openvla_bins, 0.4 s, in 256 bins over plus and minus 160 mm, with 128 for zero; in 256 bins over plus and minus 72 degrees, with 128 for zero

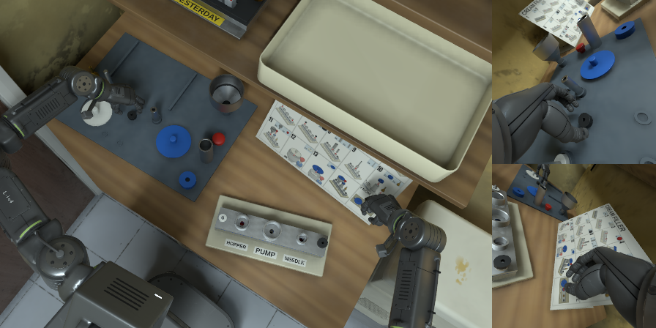R 308 128 1116, -5 33 94, -38 -88 29, 8, tips 12 29 104, 20 50 105, 5 50 105, -8 34 56, -18 32 50. L -342 -156 1314, -5 34 94, -98 15 -10, 39, tips 13 -13 105, 20 -65 105, 5 -65 105, -8 -34 55, -18 -33 50. Base. Camera 1251, 5 -33 -94

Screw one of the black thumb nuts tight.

128 128 128 128 128 128 25 128 128 128 128 128 128 128 128 128 128 128 128 128 128 128 128 134 145 129 128 128 98 128 123 128 128 132 128 128 132 128 128 128 128 128 128 128 128 128 128
